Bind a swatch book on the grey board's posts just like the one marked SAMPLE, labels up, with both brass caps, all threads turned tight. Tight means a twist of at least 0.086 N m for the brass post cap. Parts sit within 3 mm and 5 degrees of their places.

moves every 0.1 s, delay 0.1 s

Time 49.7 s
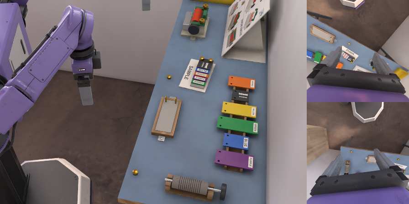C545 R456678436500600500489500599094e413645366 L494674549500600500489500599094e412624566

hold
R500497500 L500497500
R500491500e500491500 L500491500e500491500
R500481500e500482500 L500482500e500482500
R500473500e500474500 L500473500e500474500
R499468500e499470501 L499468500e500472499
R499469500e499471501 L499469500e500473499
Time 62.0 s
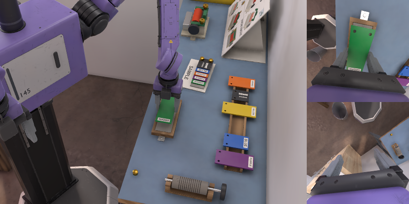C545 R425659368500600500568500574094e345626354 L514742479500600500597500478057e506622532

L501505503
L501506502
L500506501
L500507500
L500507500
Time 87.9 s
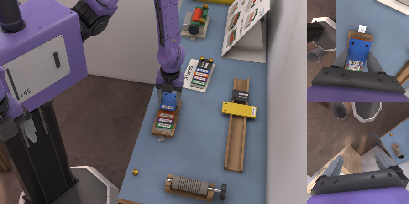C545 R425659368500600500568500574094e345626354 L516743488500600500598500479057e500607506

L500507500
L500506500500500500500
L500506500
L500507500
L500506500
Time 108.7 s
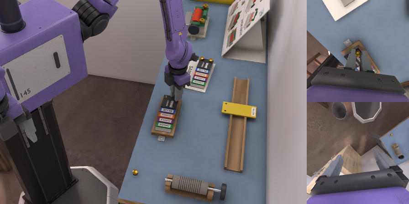C545 R425659368500600500568500574094e345626354 L523743494500600500546500411017e501612523

L500501500500565500500e501501501
L500501500500565500500e501501502
L500501500500565500500
L500501500500565500500
L500501500500565500500
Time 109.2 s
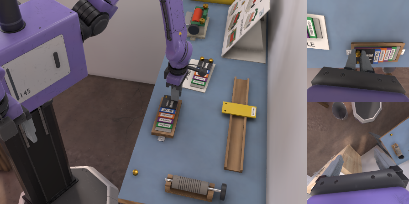C545 R425659368500600500568500574094e345626354 L523743494500600500451500413017e501613525

L500501500500561500510
L500501500500543500507
L500501500500522500500
hold
hold
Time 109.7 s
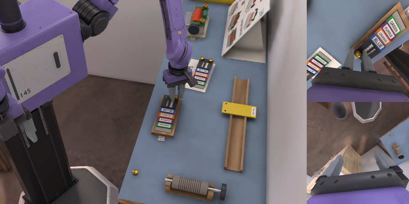C545 R425659368500600500568500574094e345626354 L523743494500600500407500463024e501618535

hold
hold
L500499500500477500500
L500499500500453500500
L500499500500436500500
L500500500500432500500
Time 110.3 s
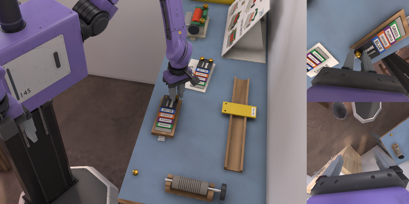C545 R425659368500600500568500574094e345626354 L523743495500600500418500443024e501616532

L500500499500432500500
L500500500500432500500
L499500500500432500500
L499500500500432500500
L500500500500432500500
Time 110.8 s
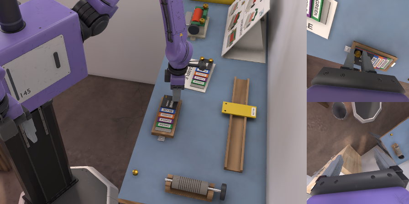C545 R425659368500600500568500574094e345626354 L523743494500600500507500400024e501610515

L500500500499432500500
L500500500499432500500
L500500500500432500500
L500500501500432501500
L500500500500432500500
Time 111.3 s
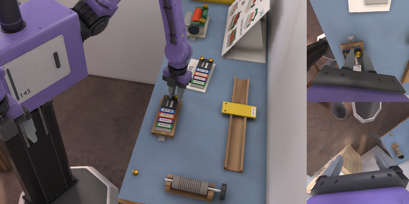C545 R425659368500600500568500574094e345626354 L523743494500600500590500456024e500608505

L500500500500432500500
L500500500500432500500
L500500500500432500500
L500500500500432500500
L500500500500432500500
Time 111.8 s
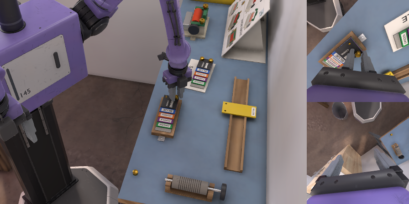C545 R425659368500600500568500574094e345626354 L523743494500600500583500555024e499607497

L500500500499432500500
L500500500499432500500
L499500500499432500500
L499500500500432501500
L500500500500432501500
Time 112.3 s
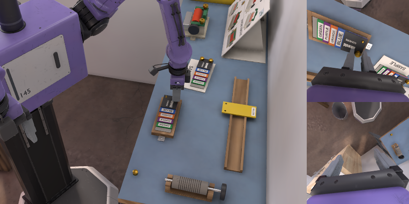C545 R425659368500600500568500574094e345626354 L523743494500600500494500600024e498608490

L501499500500432500500
L500500500500432500500e495505476
L499500500500432500500
L499500500500432500500
L500500500500432500500
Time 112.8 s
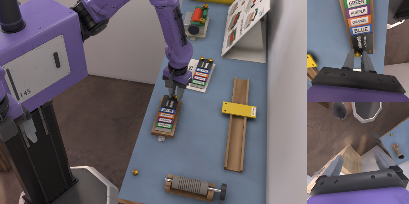C545 R425659368500600500568500574094e345626354 L523743494500600500411500546024e496610480

L500500500500432500500
L500500500500432500500
L500500500500432500500e494508480
L500500500500432500500
L500500500500435500500
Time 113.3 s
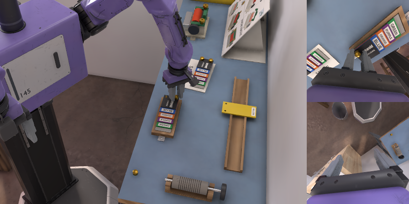C545 R425659368500600500568500574094e345626354 L523743494500600500415500447024e494613471

L500500500500454500500
hold
hold
L500500500500499500486
hold
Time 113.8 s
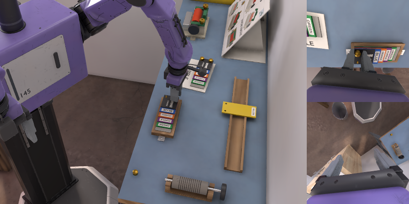C545 R425659368500600500568500574094e345626354 L523743494500600500462500408024e493614467

hold
hold
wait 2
L500499500500524500500e500499501
L500499500500547500500
L500499500500564500500
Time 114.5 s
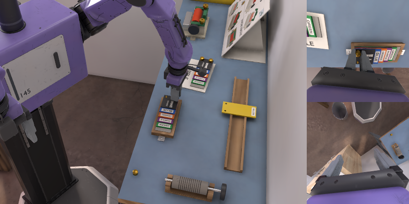C545 R425659368500600500568500574094e345626354 L523743494500600500457500410017e493614467

L500499500500568500500e504493515
L500500500500568500500
L500500500500569500500
L500500500499568500500e506493521
L500499500499569500500
